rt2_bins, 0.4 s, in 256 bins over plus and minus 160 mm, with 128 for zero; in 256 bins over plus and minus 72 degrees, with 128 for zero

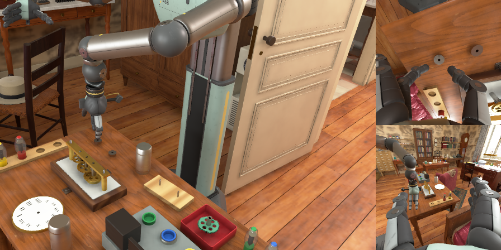R 536 -347 357, 41 91 -7, 91 -40 8, 126, tips 0 -75 145, 23 74 147, 0 74 147, -23 74 147. L 493 13 56, 0 -1 -100, 35 94 -1, 38, tips 0 29 145, 23 -100 131, 0 -27 147, -23 -103 129. Base. Camera 1090 978 791, -64 -57 -52, -71 70 10

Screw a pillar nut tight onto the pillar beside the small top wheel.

0 128 128 128 128 128 128 0 128 128 128 128 128 128 128 128 128 128 128 128 125 130 106 128 129 137 189 128 128 129 128 127 128 128 128 128 128 128 129 128 128 128
